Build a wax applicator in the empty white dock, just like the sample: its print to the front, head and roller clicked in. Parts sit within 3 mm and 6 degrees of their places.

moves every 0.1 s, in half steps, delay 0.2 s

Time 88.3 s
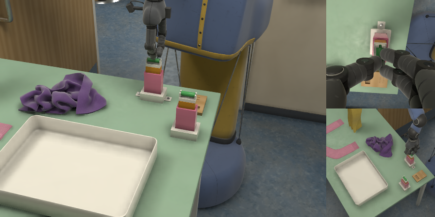C536 R495652539500600500522500597000t500491677i515508678m485509678e409523595

R502512501
R502514499t500503499i500498500m500499500
R502516499i500499500
hold
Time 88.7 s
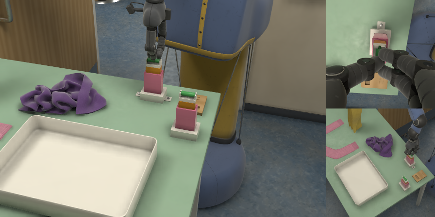C536 R495653539500600500522500597000t500493676i515506677m485506676e410523594

Rt500501500i500500501m500501501
Rt500503499i500499501m500499501
hold
R502518501
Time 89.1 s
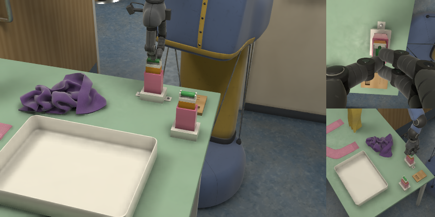C536 R495653539500600500523500597000t500493676i515506676m485506676e410523593

R502524501i500499500
R502532501
R502534499
R501532496m500500501
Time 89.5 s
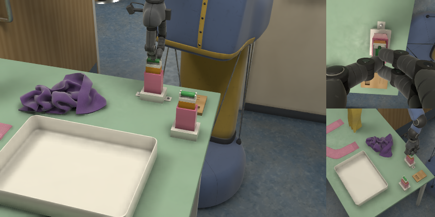C536 R495653539500600500522500597000t500492676i515506676m485505676e410523593

R501532498
R502530501
R502522501
R502510501
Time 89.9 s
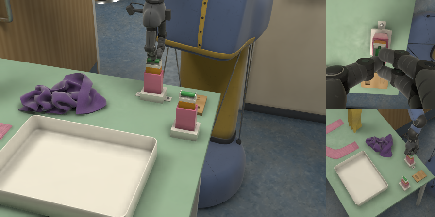C536 R495653539500600500522500597000t500492676i515506675m485505675e409524593

R502500501
R502492501e498492509
R503490503t500499500i500501501m500502501
Rt500493500i500507501m500507501
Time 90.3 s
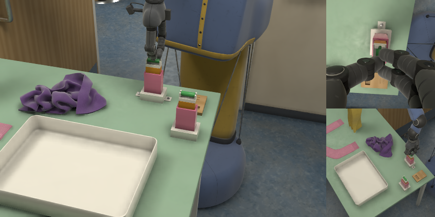C536 R495653539500600500522500597000t500493676i515506676m485506676e409524594

Rt500489501i500510501m500510501
Ri500509501
hold
Rt500498500
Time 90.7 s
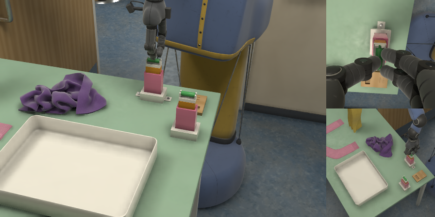C536 R495652539500600500522500597002t500487676i515512678m485512678e410522595

Rm500501500
R502500499
R502510499
R503518497
R503518497
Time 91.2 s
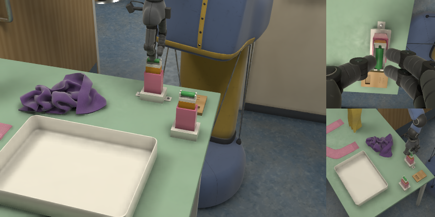C536 R495652539500600500522500597013t500482677i515517678m485517678e410522595

R502512499
R502506501
hold
hold
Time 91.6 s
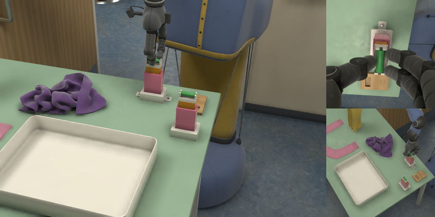C536 R495656538500600500522500597013t500482677i515517678m485517678e410524592

Rt500504500i500495500m500496500
Rt500505500m500495500
Rt500501500i500499500m500499500
Rt500503498i500498498m500498498
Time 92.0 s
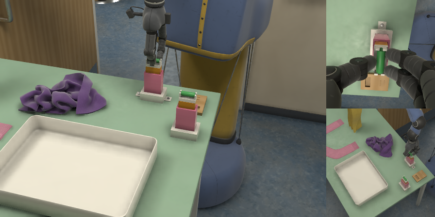C536 R495656538500600500522500597012t500482677i515517678m485517678e409525592

Rt500506497i500495498m500496498
Rt500508496i500494497m500494497
R502498501t500507497m500495498
R502496501t500507497m500494498
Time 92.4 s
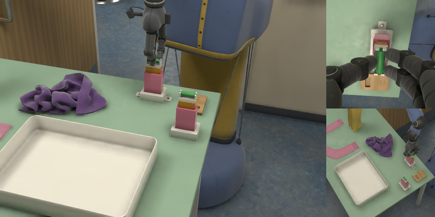C536 R495656538500600500522500597010t500483676i515516678m485516678e409525592

R502494501i500494498
R502492501
R502490501
hold
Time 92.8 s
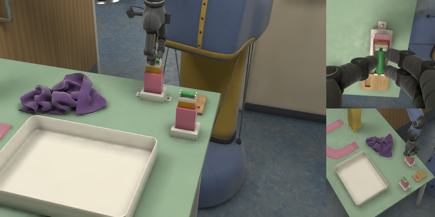C536 R495656538500600500522500597009t500484676i515515678m485515678e409525592

hold
hold
R504502501
R504506501t500505498i500495498m500496498
Rt500502500i500498500m500499500
